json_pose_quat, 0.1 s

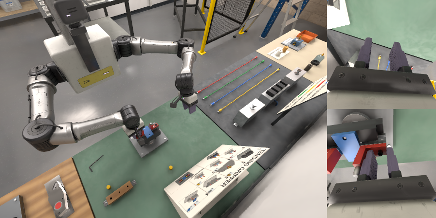R 504 10 130, 0 0 -100, 6 -100 0, 22. L 580 311 196, 32 4 -95, -94 8 -32, 38. Base. Camera 893 -89 868, -47 34 -81, 59 81 0
{"right": {"position": [0.504, 0.010, 0.130], "rotation": [0.001, -1.000, -0.028, -0.001], "gripper": 0.022}, "left": {"position": [0.580, 0.311, 0.196], "rotation": [0.135, -0.672, 0.722, -0.096], "gripper": 0.038}, "base": [0.000, 0.000, 0.000]}

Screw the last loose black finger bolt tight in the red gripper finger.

{"right": {"position": [0.505, 0.004, 0.130], "rotation": [0.001, -0.964, -0.264, 0.000], "gripper": 0.023}}
